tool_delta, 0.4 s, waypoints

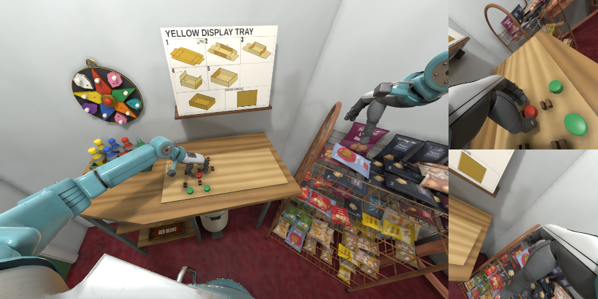R 382 256 354, 0 100 0, 26 0 96, 96, tips 15 -12 123, 21 106 124, 4 106 125. L -119 556 418, 0 100 0, -89 0 -46, 40, tips 15 -19 124, 21 -75 125, 4 -74 126. Base. Camera 594, 0 70 72, 100 0 0

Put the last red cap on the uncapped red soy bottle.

R500500500 L499500513500500500489t500495500i500506500m500507500 B500500500
